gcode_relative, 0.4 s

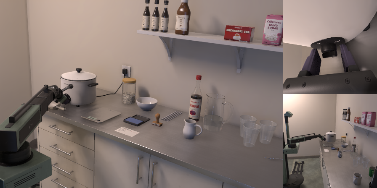R 710 422 51, 76 31 -57, 2 -89 -46, 47. Base. Camera -625 -1102 737, 79 53 -30, 57 -82 5

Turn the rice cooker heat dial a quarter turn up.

G91 G1 X-2.8 Y-2.4 Z6.6 A-6.2 B-4.9 C-1.6 S47.0
